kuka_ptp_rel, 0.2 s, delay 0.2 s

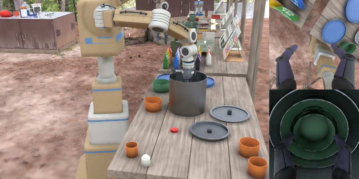R joints 93 31 -124 75 -58 10 66, 447 -329 95, 0 0 -100, 35 94 0, 115, tips 0 -66 147, 0 66 148. L joints 119 35 -122 106 -70 19 -92, 390 280 253, 0 0 -100, 35 -94 0, 99, tips 0 58 146, 0 -57 147. Torso joints 589. Base. Camera 111 -1860 722, 3 93 -36, 100 -5 -3

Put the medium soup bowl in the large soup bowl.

R: PTP_REL {A1 0.56, A2 0.27, A3 0.17, A4 0.54, A5 -0.49, A6 0.08, A7 0.11}
R: GRIP(122.2)
R: SET_thumb({thumb_x 0.0, thumb_y -1.3, thumb_z -0.1})
R: SET_index({index_x 0.0, index_y 1.6, index_z 0.3})
L: GRIP(99.0)
